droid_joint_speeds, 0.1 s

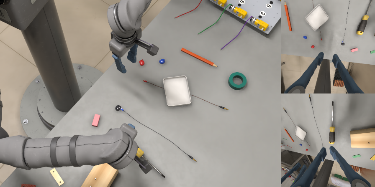R joints 60 51 -54 87 139 -121 79, 527 -278 138, -18 41 -89, -13 -91 -39, 13. L joints 98 9 -100 103 -113 96 -127, 414 -62 159, -1 1 -100, -19 -98 -1, 33. Camera 772 -639 1341, -20 38 -90, 88 48 0

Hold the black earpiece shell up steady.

[-0.36, -0.23, 0.15, -0.34, 0.30, 0.03, -0.46, 0.90, -0.33, -0.44, -0.17, -0.50, -0.16, -0.20, 0.08, 0.73]
